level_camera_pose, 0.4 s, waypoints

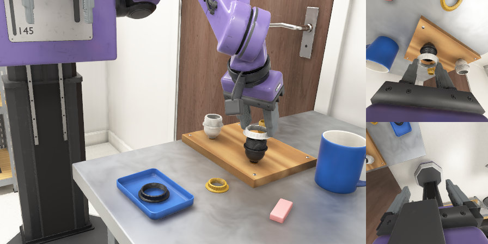R -226 61 690, 0 100 0, -87 0 -48, 94. L 156 239 640, 30 86 40, -80 0 60, 44. Camera 338, 2 35 94, 100 -4 0
R443515422500600500413500452094 L539560410530586540420500560044

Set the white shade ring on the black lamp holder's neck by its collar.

L539562410530586540420500560030
